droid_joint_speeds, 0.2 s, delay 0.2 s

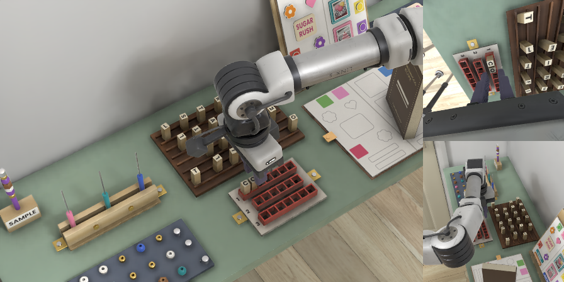R joints 40 105 -93 106 -79 91 -16, 711 81 812, -2 -14 -99, 99 -17 0, 19. Torso joints 498. Camera 247 573 1769, 46 -40 -79, -67 -74 -2

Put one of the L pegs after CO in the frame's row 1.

[-0.51, 0.00, -0.19, -0.84, -0.10, 0.21, -0.51, 0.83, 0.000]
